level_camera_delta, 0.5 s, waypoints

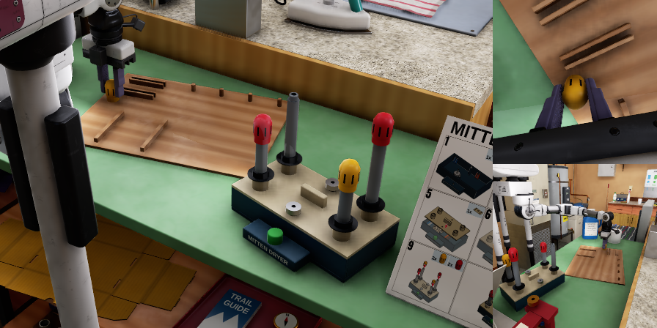R -288 734 1377, 0 100 0, 86 0 -51, 30. Base. Camera 768, 1 56 83, 100 -2 0

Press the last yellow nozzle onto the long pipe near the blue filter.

R509478493500500500470 B500500500
